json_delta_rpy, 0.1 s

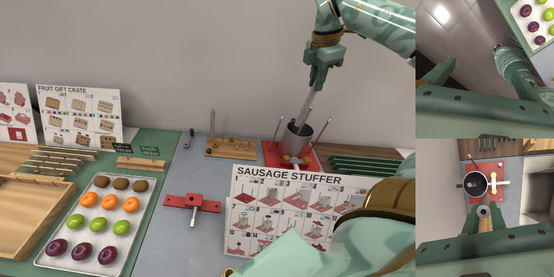R 380 -583 384, -11 -21 -97, -89 46 0, 22. L 300 442 343, 1 0 -100, 0 -100 0, 110. Base. Camera 116 -41 625, 63 -36 -69, -49 -87 0

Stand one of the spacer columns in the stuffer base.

{"right": {"position": {"x": -7.1, "y": -23.2, "z": 8.7}, "rotation": {"roll": 0.0, "pitch": -0.1, "yaw": -1.8}, "grip": 0.00}}
